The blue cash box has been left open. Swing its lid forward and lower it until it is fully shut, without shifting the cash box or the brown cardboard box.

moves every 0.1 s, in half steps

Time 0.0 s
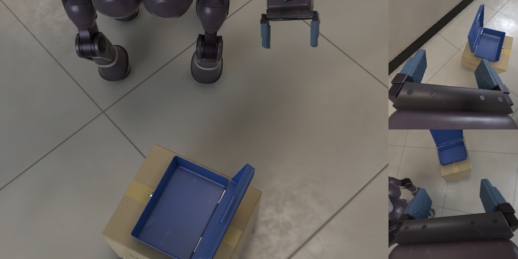C564 R373715411565565461448501415094e289644484 L534746423495549413405525519094e576696536

hold
L496504493502500499500
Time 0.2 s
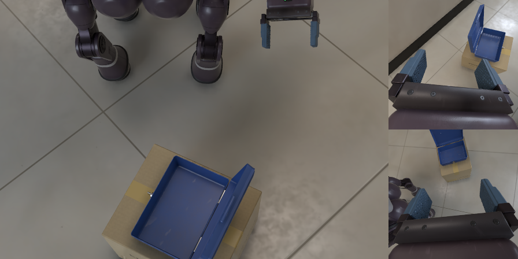C564 R373715411565565461448501415094e289644484 L534746423495549413405525519094e576696536

L492512482506500499494
L480524463513500499500
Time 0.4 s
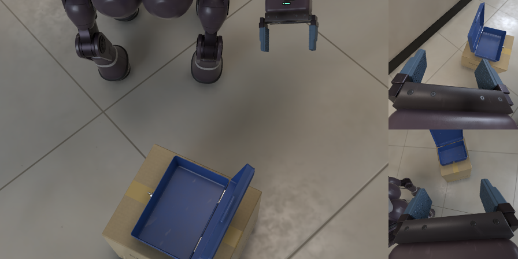C564 R373715411565565461448501415094e289644484 L533747420496551414405525519094e577697532

L468536442521500499483
L460542424527498498500e537542350
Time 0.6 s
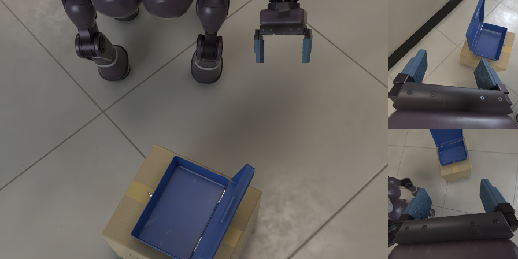C564 R373715411565565461448501415094e289644484 L529752414496558418405524521084e582700521

L455544415530498496473e524546337
L453542412532500495500e507548338
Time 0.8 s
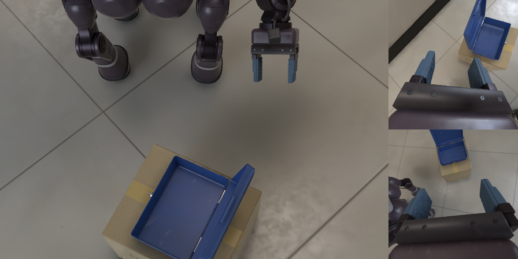C564 R373715411565565461448501415094e290644484 L524756405498566425405523523064e584705504

L453542412533500497491
L454544414531500498500
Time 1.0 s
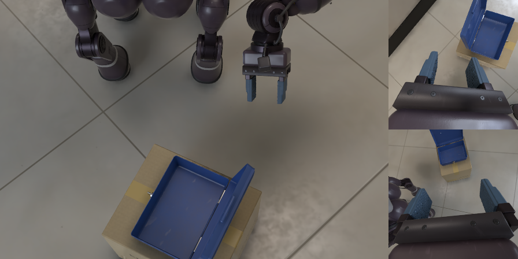C564 R373715411565565461448501415094e289644484 L521760398499573431406522525055e583711488

L456548417531500498500e461548375
L458556420531498498500
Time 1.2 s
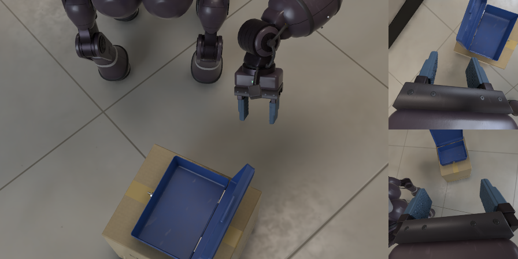C564 R373715411565565461448501415094e289644484 L515766387500581442406519527055e580715475

L460564424531498498500
L466566434528500497500
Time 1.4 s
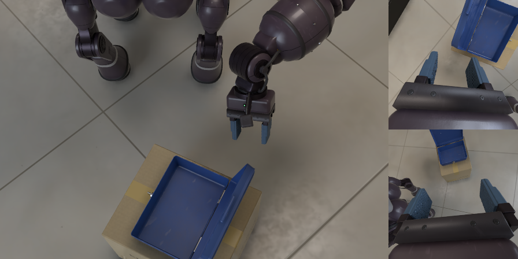C564 R373715411565565461448501415094e289644484 L511773379501587451406518529055e574721464

L475564450525500499497
L483552468518500499500e459526459
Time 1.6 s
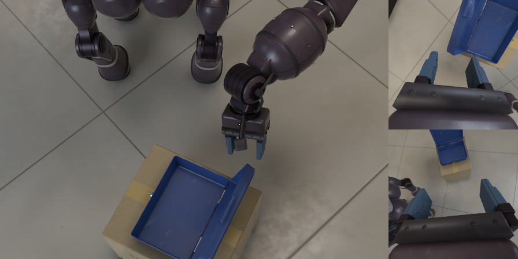C564 R373715411565565461448501415094e289644484 L509780374502591459406515530055e569724456

L491536480512500500500e471520478
L497518490506500499497
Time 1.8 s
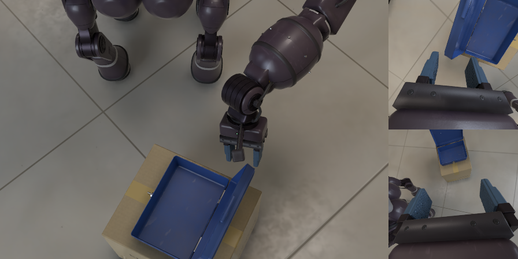C564 R373715411565565461448501415094e289644484 L508783372502593462406515531052e565726454

L500506496
hold
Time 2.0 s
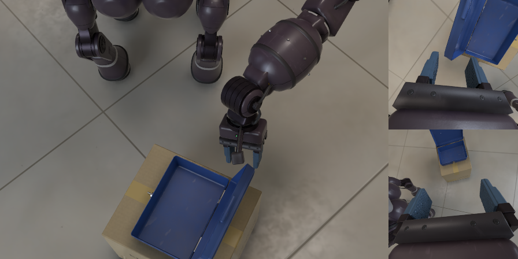C564 R373715411565565461448501415094e289644484 L508783372503593463406515531052e564726453

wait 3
L503514501
L506528499
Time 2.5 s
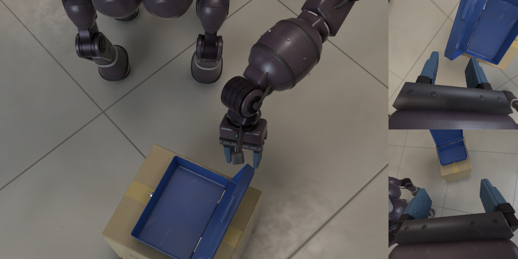C564 R373715411565565461448501415094e289644484 L508783372503593462406515531052e564726453

L508544498
L510552494
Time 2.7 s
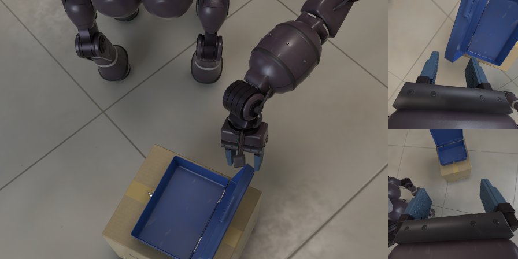C564 R373715411565565461448501415094e289644484 L509788372503593463406515531052e563727453

L509554495
L507552496500500500497
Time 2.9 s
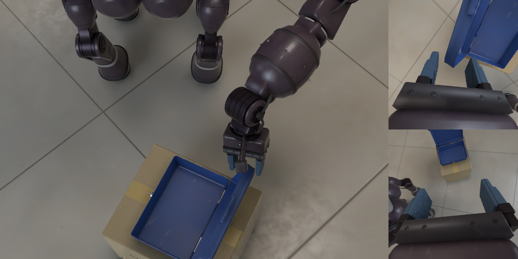C564 R373715411565565461448501415094e289644484 L510793371503593463406515531052e562729454

L502546499498502501497
L495538503497504499493
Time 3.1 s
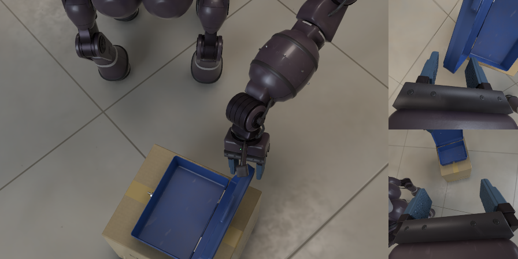C564 R373715411565565461448501415094e289644484 L510799371502593462406515531052e560730454

L483520510495506499500e487516513
L470504516495506499493
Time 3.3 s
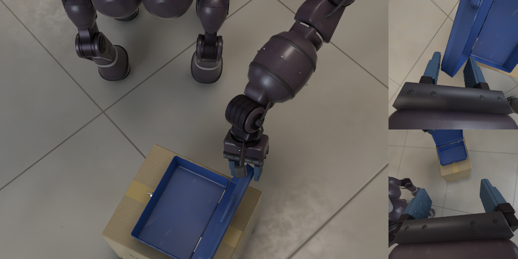C564 R373715411565565461448501415094e289644484 L509801372502592460407516533046e559732454

L461500521495508499500
L458502520494512497497
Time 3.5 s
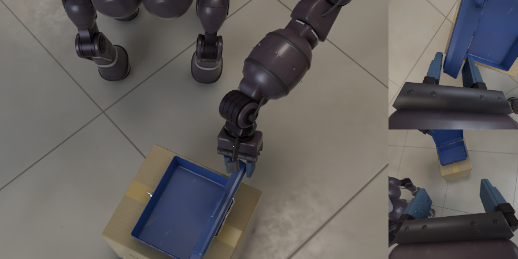C564 R373715411565565461448501415094e290644484 L506801373502591459408517534040e558733456

L457500521491514496500
L453502523488514495500
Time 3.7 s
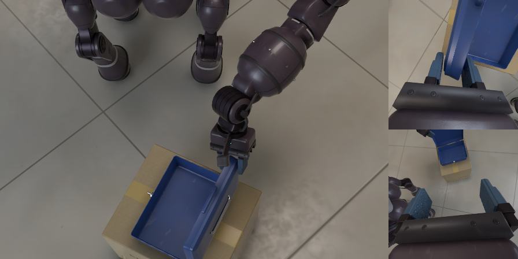C564 R373715411565565461448501415094e289644484 L502801375501590456410519538037e558734457

L450506522488516495500
L449510523489520493516
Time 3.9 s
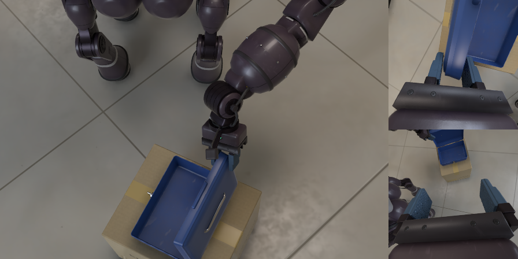C564 R373715411565565461448501415094e289644484 L496802378500587452413524543037e556736458

L447514520488524491500e477520509
L444518519486528488531e475522508
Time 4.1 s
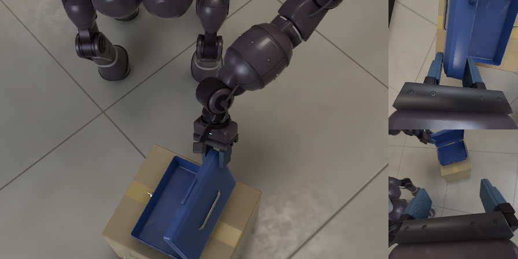C564 R373715411565565461448501415094e289644484 L490803381498585448418528549045e554738459

L447524517485530486500e476516503
L452526512485530486517e482506485
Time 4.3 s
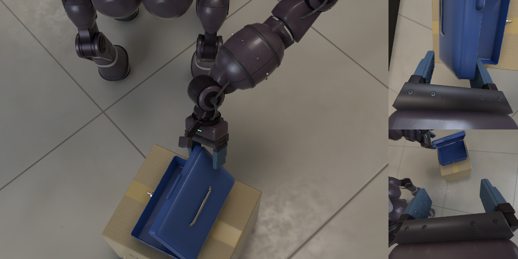C564 R373715411565565461448501415094e289644484 L485805383497582444425535556068e551740459

L455528510486530485500e484498470
L457530509487530482503e483498464
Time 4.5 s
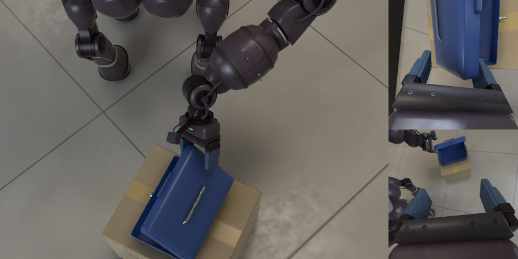C564 R373715411565565461448501415094e289644484 L480808384495580440433542561076e549740456

L461532509489530481500
L464532510489530481500
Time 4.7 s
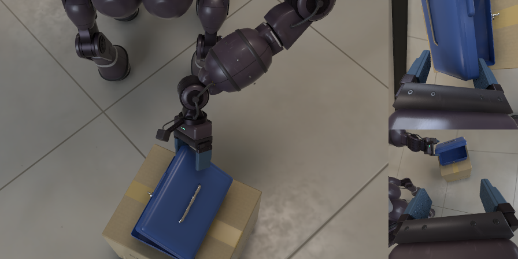C564 R373715411565565461448501415094e289644484 L476812385494577437444550566080e547740453

L464534510488530479500e472506477
L467536510488528477500e472502468
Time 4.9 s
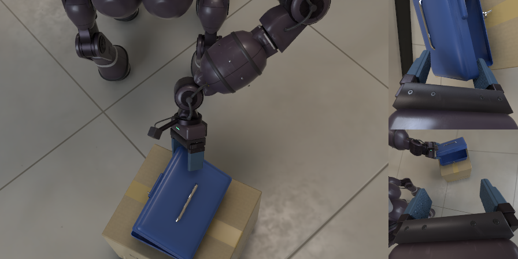C564 R373715411565565461448501415094e289644484 L472815386492575434455556569080e544741451

L472534507490526478500e470504473
L476532507491522480500e472508484
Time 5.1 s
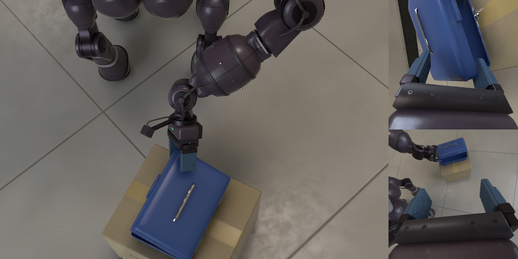C564 R373715411565565461448501415094e289644484 L469819387492573432467563571080e541741448

L484524505494516485500e479508492
L489516504497512490500e486504496
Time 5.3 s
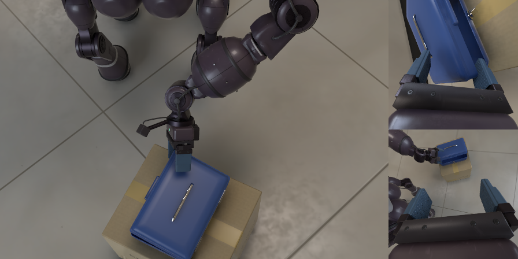C564 R373715411565565461448501415094e289645484 L467822387492571430475567570080e538742447

hold
L498500501499502498500
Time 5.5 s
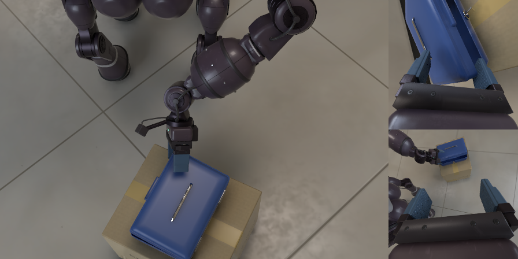C564 R373715411565565461448501415094e289644484 L467823387491571430478567571080e537742447

hold
L500500500
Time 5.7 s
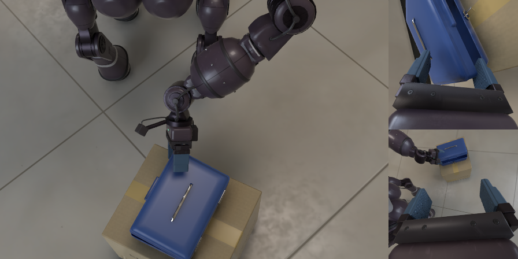C564 R373715411565565461448501415094e289644484 L466823387491571430479568570080e537742447

L500500500
L498500504501506495500
L495502508500512488500e498492478
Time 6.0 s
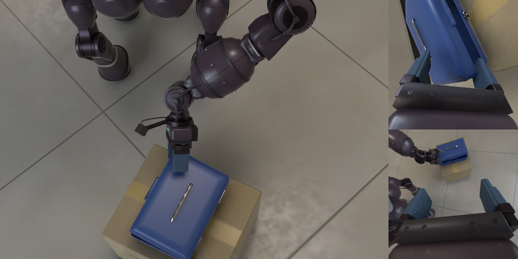C564 R373715411565565461448501415094e289644484 L466823388491571430481568571080e537742447

L490506511499518482500e494486462
L488508512498522478500e488482456
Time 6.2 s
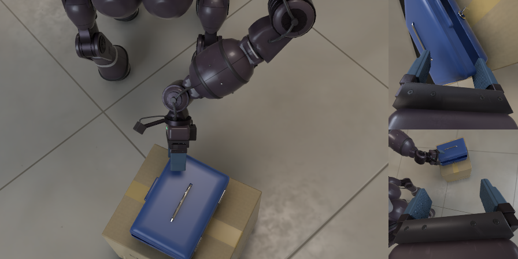C564 R373715411565565461448501415094e289645484 L465824389491571430489569571080e537741443

L489508513499522479500e488484463
L493508511500516484500e488488472
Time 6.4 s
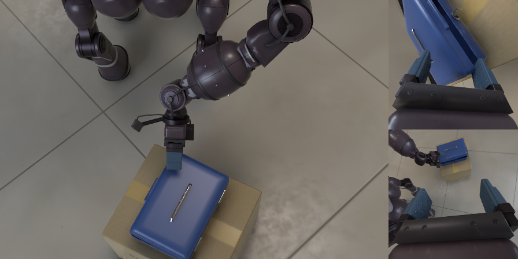C564 R373715411566565461448501415094e289644484 L464824390491571430501570571080e535739439

L497510511500512488500e491494480
L498510508500508493500e493494483
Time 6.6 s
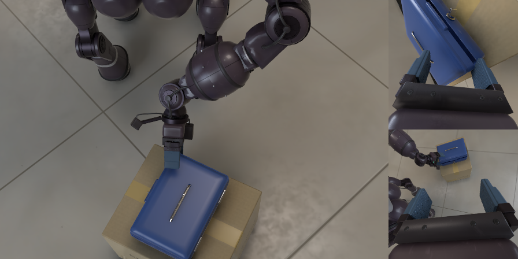C564 R373715411565565461448501415094e289644484 L464826391491571430507570571080e534739437

L500506507e494496485
L500506507e493496488
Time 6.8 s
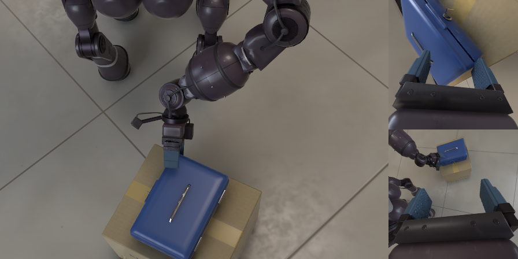C564 R373715411565565461448501415094e289644484 L464826392491571431509570571080e533738436

L499502514e498496492
L502496522500500500506e503494494
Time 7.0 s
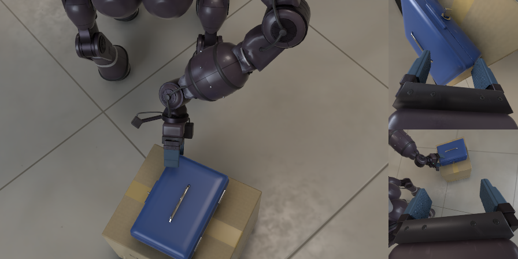C564 R373715411565565461448501415094e289644484 L464827392491571430509570571079e533738435

L504476535
L506452538500500500510
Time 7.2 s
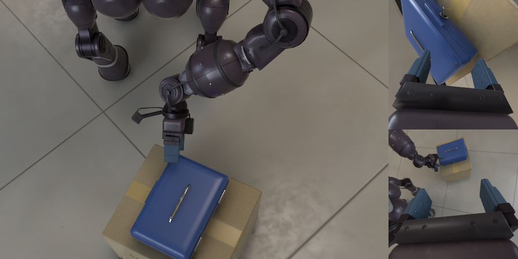C564 R373715411566565461448501415094e289644484 L464825396491571430509570571079e535737434

L506432545e536468479
L506420545500500500513e535462472
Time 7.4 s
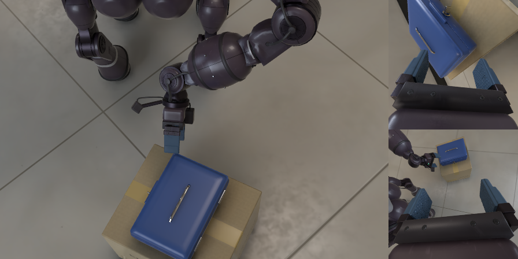C564 R373715411565565461448501415094e289644484 L465818401491572431509570571090e539734433

L505414544
L506418541e531472486
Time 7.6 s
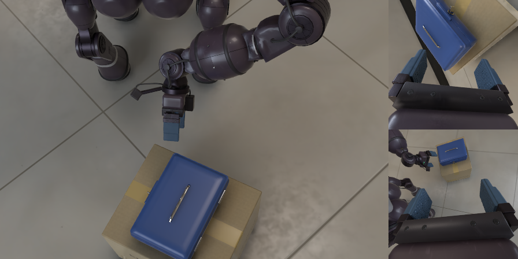C564 R373715411566565461448501415094e289644484 L465809406491571431509570571092e543730431

L503438528e519476484
L500460516
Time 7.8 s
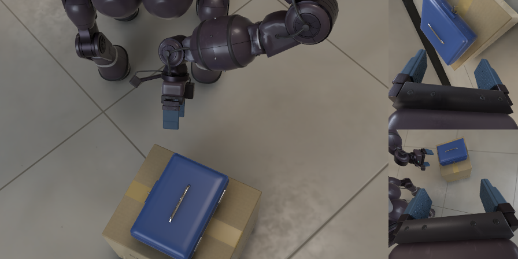C564 R373715411565565461448501415094e289644484 L466803408491572431509570571092e545727429

L501480509
hold
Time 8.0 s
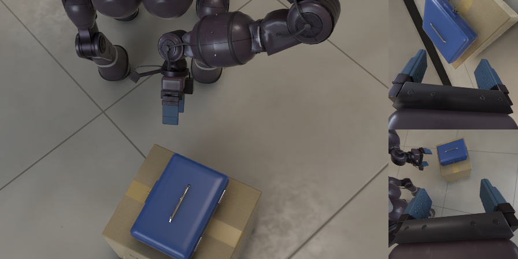C564 R373715411566565461448501415094e289644484 L466800410491571431509570571092e546726429

hold
hold
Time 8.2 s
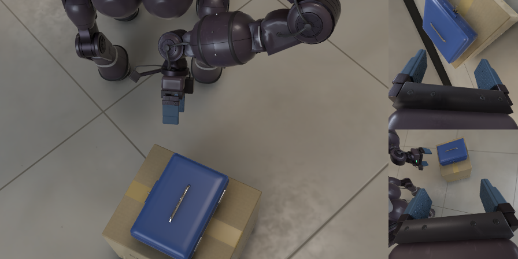C564 R373715411565565461448501415094e289644484 L466800410491572431509570571092e546726429

hold
hold
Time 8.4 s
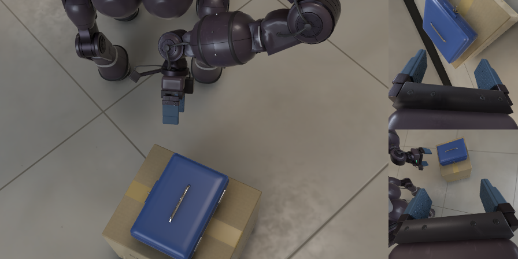C564 R373715411565565461448501415094e289644484 L466800410491571431509570571092e546726429

hold
hold
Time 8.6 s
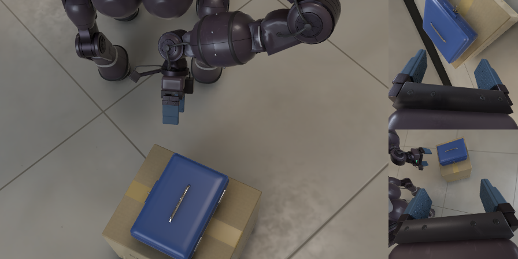C564 R373715411565565461448501415094e289644484 L466800410491571431509570571092e546726429

hold
hold
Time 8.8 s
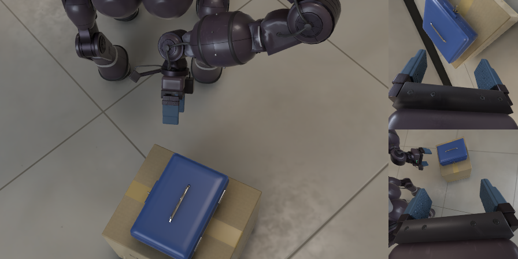C564 R373715411565565461448501415094e289644484 L466800410491571431509570571092e546726429

done
